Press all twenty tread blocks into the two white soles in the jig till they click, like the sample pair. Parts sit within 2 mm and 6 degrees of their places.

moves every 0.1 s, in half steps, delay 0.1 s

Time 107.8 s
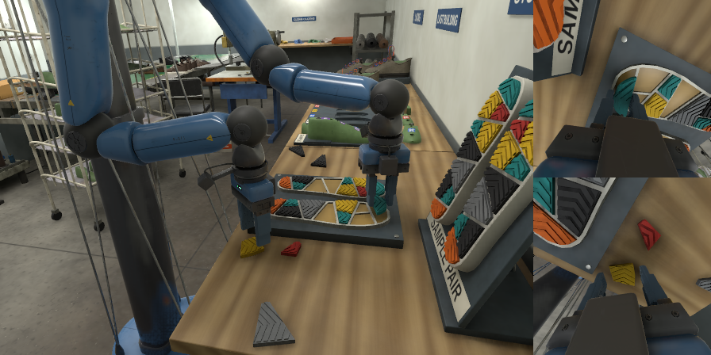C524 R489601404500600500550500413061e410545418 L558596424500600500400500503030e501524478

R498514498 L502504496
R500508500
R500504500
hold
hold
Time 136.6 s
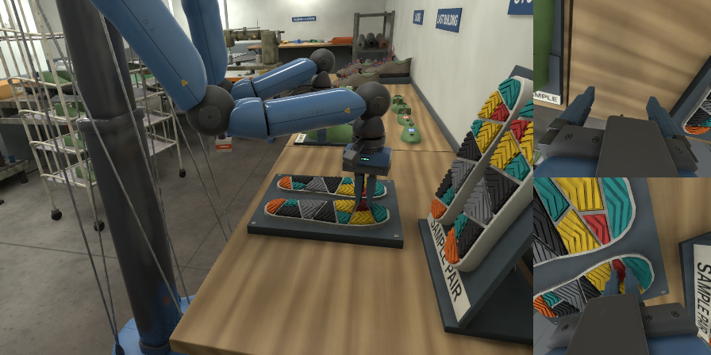C524 R551597427500600500591500458013e471537419 L539588522500600500487500401094e461547519

R498500500
hold
R498502502
R498504502
R498510500
R498520498
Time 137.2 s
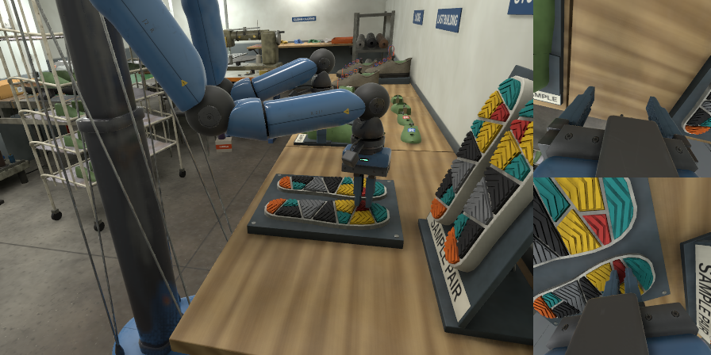C524 R550598427500600500591500458013e471537419 L539588522500600500487500401094e461547519

R496526496
R491536495
R491544495
R489546495
R491544495
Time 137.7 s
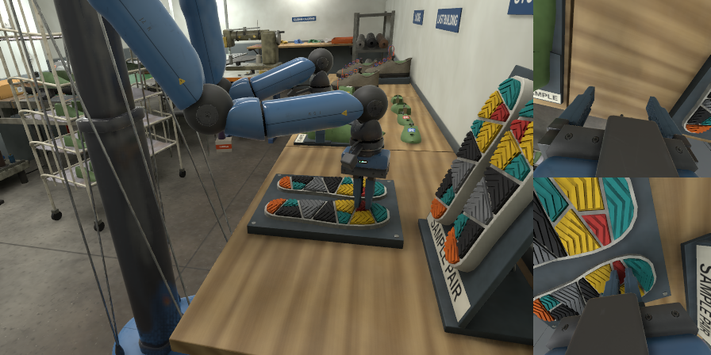C524 R550598427501600500591499458013e471537419 L538587523501600499487499401094e461547519

R493534495
R496520496
R498506498
R500492500
R500488500
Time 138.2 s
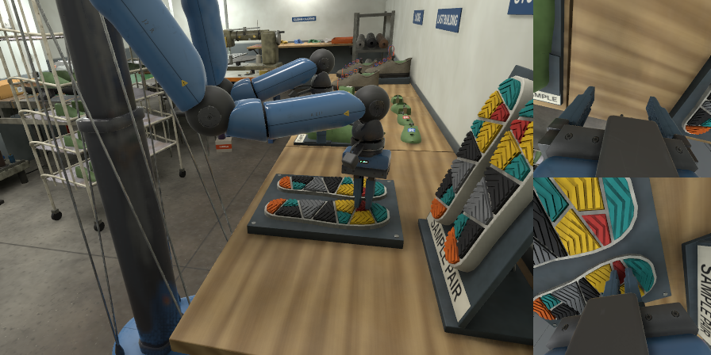C524 R550598427500600500591500458013e471537419 L539588522500600500487500401094e462547519

hold
hold
hold
R493484491500502500500
R482468478500506500540
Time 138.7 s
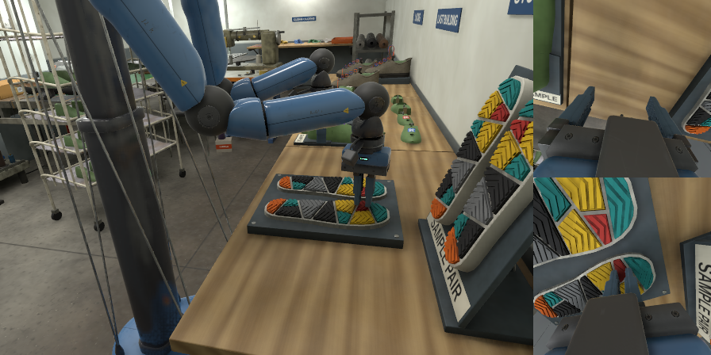C524 R550596427500600500591500458013e471537419 L539587522500600500487500401094e461547519

R457456450500512500540
R430450422500518500540
R412466404500524500540
R404488397500526502540
R401500393500526502540
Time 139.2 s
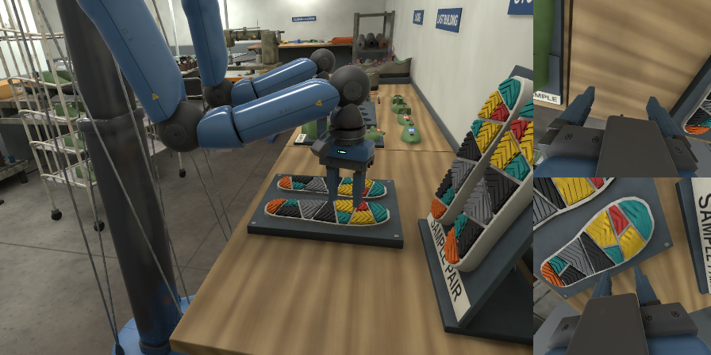C524 R533586408501600500582499443049e457543414 L539588522500600499487499401094e462547519

R403502393500526502538
R408502398498526502500
R415502406498524500500
R428504418498520500500
R442504435498516502500
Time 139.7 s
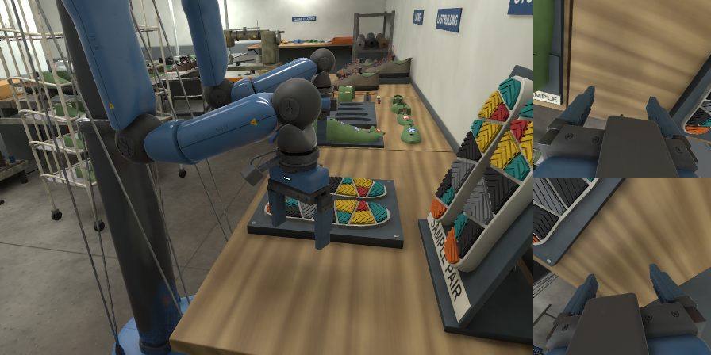C524 R509586381501600501567500426094e438547411 L539588522500600499487499401094e462547519

R460506456498510502500
R477504472498506500500
R489504485
hold
hold
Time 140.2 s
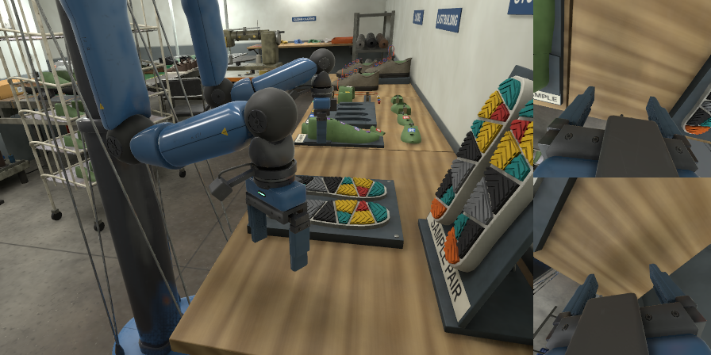C524 R501587372500600500562500421094e434547412 L539588522500600500487500401094e461547519

hold
R500500500
hold
hold
hold
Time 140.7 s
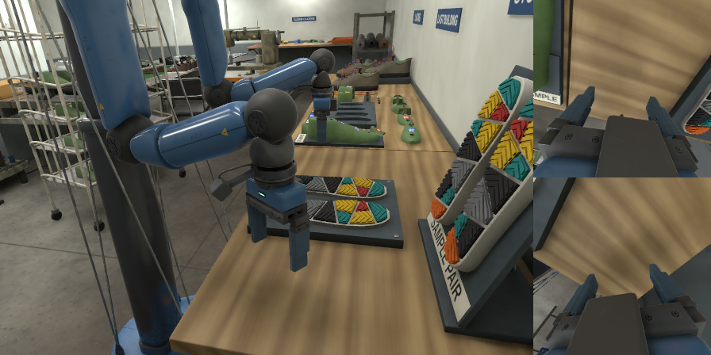C524 R501587372500600500562499421094e434547412 L539588522500600500487500401094e461547519

hold
hold
hold
hold
hold
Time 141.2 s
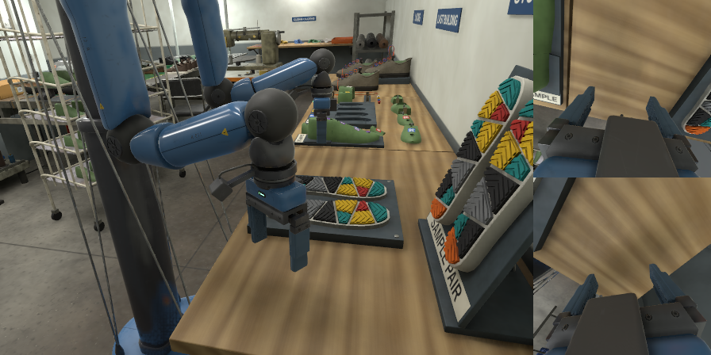C524 R501587372500600500562499421094e434547412 L539588522500600500487500401094e461547519

done
